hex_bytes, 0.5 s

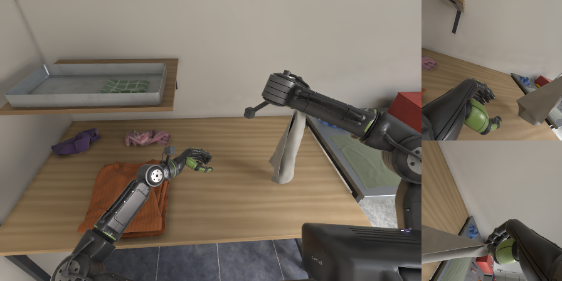R 284 376 613, 70 70 16, -5 -17 98, 0, tips 16 48 121, 23 57 126, 4 54 124, -12 50 122, -27 52 109. L 1 590 570, 91 41 6, 7 0 -100, 39, tips 14 -20 124, 21 -74 125, 4 -74 125, -13 -75 122, -28 -76 109. Base. Camera 777, 1 65 76, 100 -1 0

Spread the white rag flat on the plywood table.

70683D70B800800800FFF80080080080080080080080080080080080080080080094180576D800800800962800800800800800800800800800800800800800800800800800800
